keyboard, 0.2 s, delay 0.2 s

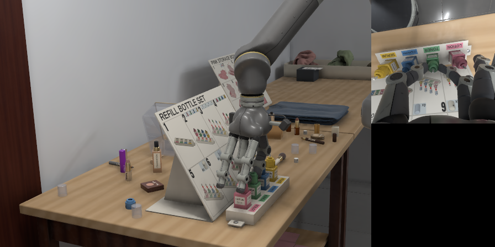R 156 448 1288, 0 100 -1, -62 -1 -78, 21, tips 0 -23 175, 30 102 173, 0 21 178, -30 99 175. Base. Camera 543, -1 24 97, 100 3 0

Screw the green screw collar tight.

> f1 e3 z4 thumb 0 -5 1 middle 0 8 2
